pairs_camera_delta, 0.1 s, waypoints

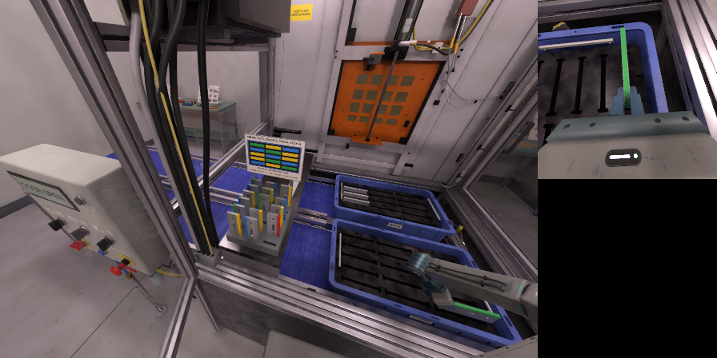R 659 454 653, 66 72 23, -34 55 -77, 9. Base. Head 16 35. Camera 1615, 0 -81 -58

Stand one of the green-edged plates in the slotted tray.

position x=-2 y=+10 z=+7 rotation rx=+0.0 ry=-0.6 rz=+0.6 grip=-9 | base forward=+0 left=+0 turn_left=-0.1 | head pan=-0.8 tilt=-0.1
